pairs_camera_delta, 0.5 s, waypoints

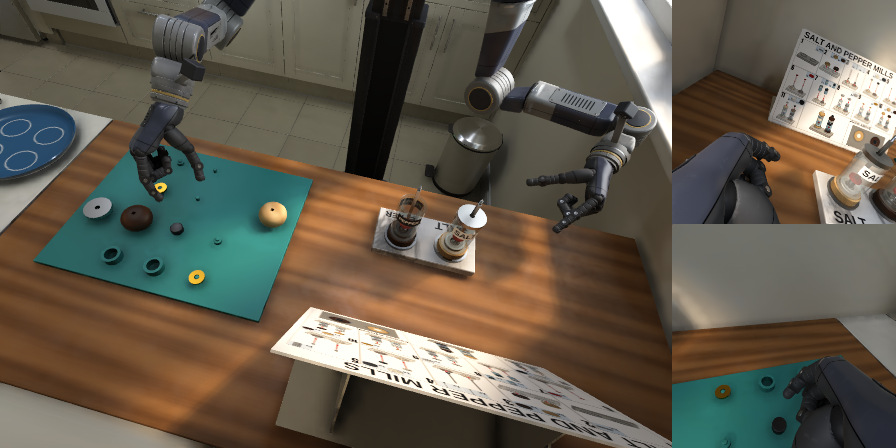R -284 -71 623, 25 81 53, -76 50 -42, 42, tips 15 8 124, 15 86 126, 7 43 74, -10 40 66, -21 39 59. L 418 -39 692, -89 33 30, -11 -82 57, 72, tips 15 12 123, 15 -106 124, 6 -44 74, -10 -40 66, -22 -39 59. Base. Camera 1463, 7 -57 -82

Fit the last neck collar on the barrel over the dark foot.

R: position x=-192 y=+11 z=+46 rotation rx=+0.1 ry=+0.0 rz=+0.1 grip=+1 index index_x=+0 index_y=+0 index_z=+0 middle middle_x=+0 middle_y=+0 middle_z=+0 ring ring_x=+0 ring_y=+0 ring_z=+0 little little_x=+0 little_y=+0 little_z=+0 | L: position x=+0 y=+0 z=+0 grip=-1 thumb thumb_x=+0 thumb_y=+0 thumb_z=+0 index index_x=+0 index_y=+0 index_z=+0 middle middle_x=+0 middle_y=+0 middle_z=+0 ring ring_x=+0 ring_y=+0 ring_z=+0 little little_x=+0 little_y=+0 little_z=+1 | base forward=+0 left=+0 turn_left=+0.0
